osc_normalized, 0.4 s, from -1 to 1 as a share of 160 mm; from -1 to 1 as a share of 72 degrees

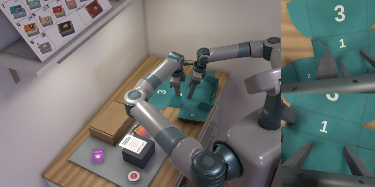R 689 -200 17, 18 19 -97, 73 -69 0, 91. L 667 -93 74, 11 -13 -99, 64 -75 17, 0. Base. Camera -317 650 1161, 67 -35 -66, -53 -84 -9

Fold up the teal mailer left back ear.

[-0.163, 0.190, 0.046, 0.000, 0.000, 0.000, -0.43, -0.115, 0.142, 0.031, 0.000, 0.000, 0.000, 1.00, 0.000, 0.000, 0.000]
